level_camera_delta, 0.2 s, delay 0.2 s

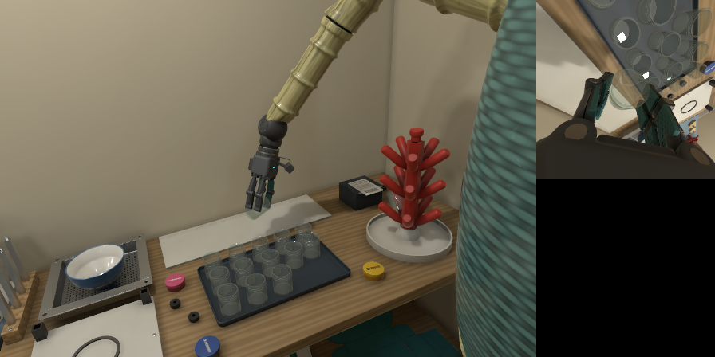R -77 510 935, -27 93 -24, -40 -33 -85, 50. Camera 673, -4 42 91, 100 9 0

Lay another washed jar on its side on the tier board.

R477518545517483528491
